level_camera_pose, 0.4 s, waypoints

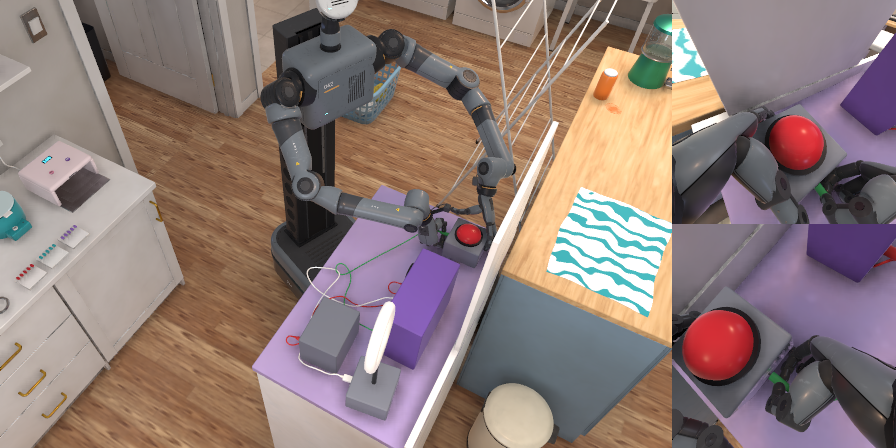R 370 1542 1202, 56 62 55, -10 71 -69, 0, tips 27 33 106, 25 55 109, 6 45 63, -14 43 57. L 447 1508 1187, -63 76 -19, -62 -34 70, 96, tips 17 37 106, 32 -132 105, 6 -132 107, -20 -130 104. Base. Camera 2421, 0 78 63, 100 -1 0
R592885551556562555490571431000t500500500i500500500m500500500r500500500 L612877547437576481438466570096t500500500i500500500m500500500r500500500 B500500500

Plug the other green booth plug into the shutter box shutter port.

R595885549556562555490571431000t501519489i498481485r500499501 L611877548437576481438466571096t500500499i499506504
